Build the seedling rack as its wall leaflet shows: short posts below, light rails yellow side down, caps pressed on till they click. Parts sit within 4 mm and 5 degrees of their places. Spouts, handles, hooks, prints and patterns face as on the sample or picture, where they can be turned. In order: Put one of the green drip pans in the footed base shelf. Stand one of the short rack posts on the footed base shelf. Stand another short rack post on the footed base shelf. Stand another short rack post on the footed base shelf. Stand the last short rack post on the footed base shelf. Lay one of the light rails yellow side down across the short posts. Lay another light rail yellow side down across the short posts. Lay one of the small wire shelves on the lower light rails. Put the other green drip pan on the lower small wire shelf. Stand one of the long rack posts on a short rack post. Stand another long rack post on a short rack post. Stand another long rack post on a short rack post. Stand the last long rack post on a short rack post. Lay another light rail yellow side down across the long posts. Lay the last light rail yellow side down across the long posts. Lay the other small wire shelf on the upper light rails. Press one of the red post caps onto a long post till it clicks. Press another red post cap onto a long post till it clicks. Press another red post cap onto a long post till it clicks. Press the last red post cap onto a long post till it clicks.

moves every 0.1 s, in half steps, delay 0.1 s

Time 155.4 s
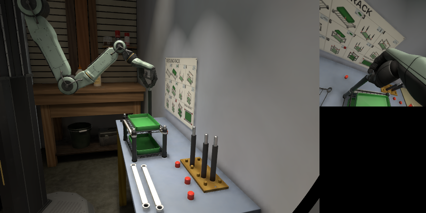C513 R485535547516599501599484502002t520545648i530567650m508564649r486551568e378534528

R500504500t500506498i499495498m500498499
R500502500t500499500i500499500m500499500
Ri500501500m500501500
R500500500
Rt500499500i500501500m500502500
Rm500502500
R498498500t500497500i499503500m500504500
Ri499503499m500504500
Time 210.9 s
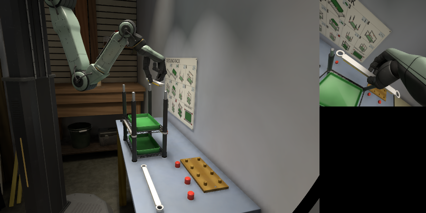C513 R494523504503600500595497530013t520540648i531572649m508572650r486552567e406526510

R510506546502496500500
R507504526
R502502510
hold
hold
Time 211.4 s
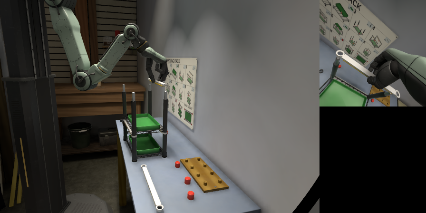C513 R497524516503600500595497532013t520540648i531572649m508572650r486552567e406526513

hold
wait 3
R502514502502496500500
R504528502502494500500
R502532502
R502530502
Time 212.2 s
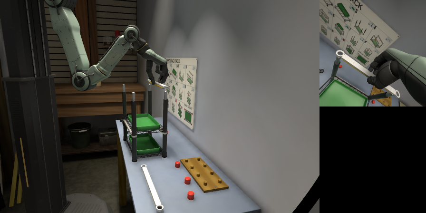C513 R497527516503600502594497535013t520540648i531572649m508572650r486552567e405527513

R500526500
R498528500
R500528500
R500526498
R500526498
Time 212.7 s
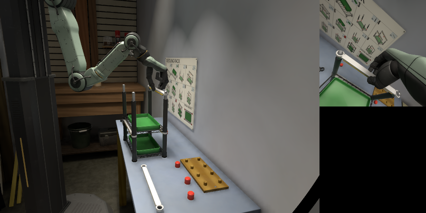C513 R497535516503600502594497535013t520540648i531572649m508572650r486552567e400528514

R500524500
R500514500
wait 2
Rt501520493i498490497m500488495
Rt500507498i499497499m500496498
Rt500499500i500501500m499500500
Rm499501500
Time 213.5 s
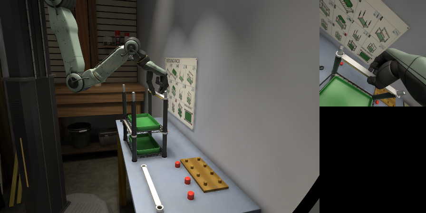C513 R497540516503600502594496535014t519540648i530573650m508572650r486552567e397528515

Ri500501500m500501500
Rt500500499i500501500m500501500
Rt500498500i500503500m500503500
Rt500496500i500504500m500504500
Ri500503500
Ri500501500r500498505
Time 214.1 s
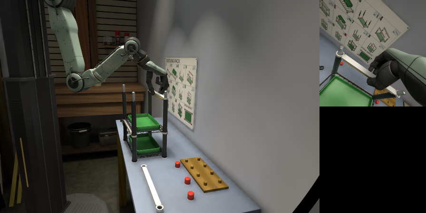C513 R497540516503600502594496535020t519537648i531576650m507575650r486552567e397528515

Rr500497507
Rr500498509
Rr500499507
Rr500500505
hold
